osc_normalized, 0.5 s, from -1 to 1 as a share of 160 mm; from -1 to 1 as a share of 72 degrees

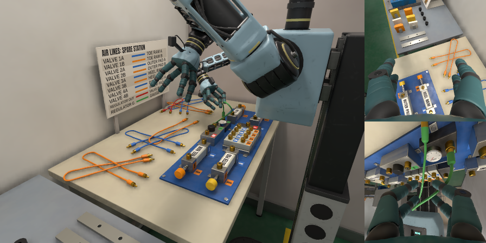R 348 -207 142, -69 34 -64, -44 -90 0, 25, tips 18 -21 131, 19 21 131, -19 21 131, -19 -21 131. L 346 201 314, 22 60 -77, 94 -35 0, 112, tips 19 66 131, 19 -66 131, -19 -66 131, -19 66 131. Base. Camera -11 738 495, 47 -79 -40, -86 -50 -2

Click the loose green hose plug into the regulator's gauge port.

[-0.078, 0.052, -0.107, 0.000, 0.000, 0.000, 0.54, 0.000, 0.000, 0.000, 0.000, 0.000, 0.000, 0.000, 0.000, 0.000, 0.000, 0.000, 0.000, 0.000, 0.000, 0.000, 0.000, 0.000, 0.000, -1.00, 0.000, 0.000, 0.000, 0.000, 0.000, 0.000, 0.000, 0.000, 0.000, 0.000, 0.000, 0.000, 0.000, 0.000, 0.000]
